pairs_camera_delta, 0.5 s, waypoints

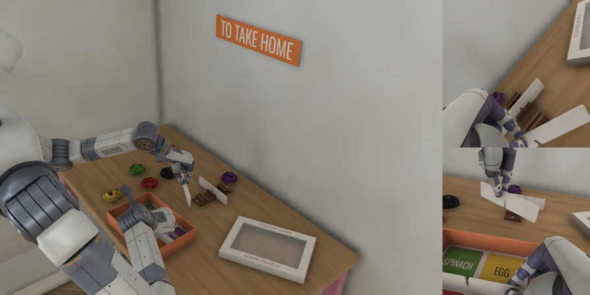R -208 247 1271, -31 50 81, 82 -29 49, 0, tips 15 38 124, 17 52 125, 6 45 65, -10 43 57, -22 41 52. L -126 115 1379, 3 85 53, -93 21 -28, 0, tips 15 -41 124, 16 -54 126, 6 -44 65, -10 -42 57, -22 -42 52. Base. Camera 905, 3 -86 -51

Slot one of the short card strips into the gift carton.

R: position x=+0 y=+0 z=+0 thumb thumb_x=+0 thumb_y=+7 thumb_z=-2 index index_x=+1 index_y=-6 index_z=-2 middle middle_x=+0 middle_y=+0 middle_z=+0 ring ring_x=+0 ring_y=+0 ring_z=+0 little little_x=+1 little_y=-1 little_z=+1 | L: position x=-71 y=+20 z=-36 rotation rx=-1.5 ry=+30.3 rz=+18.0 thumb thumb_x=+0 thumb_y=-8 thumb_z=-2 index index_x=+1 index_y=+8 index_z=-3 middle middle_x=+0 middle_y=+0 middle_z=+1 ring ring_x=+0 ring_y=+1 ring_z=+0 little little_x=+0 little_y=+0 little_z=+0 | base forward=+0 left=+0 turn_left=+0.0
